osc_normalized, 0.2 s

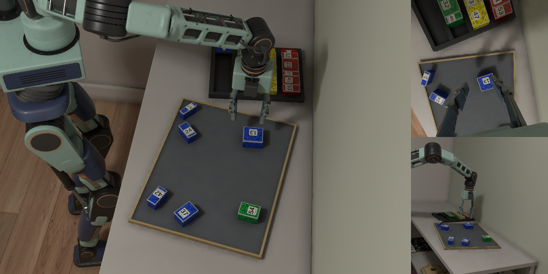R 498 -307 95, 0 1 -100, 92 -40 0, 62. Base. Camera 113 -1249 1288, 17 59 -79, 97 -25 2

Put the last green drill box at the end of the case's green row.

[-0.087, -0.287, -0.005, -0.007, 0.007, -0.050, 0.10, 0.000, 0.000, 0.000]
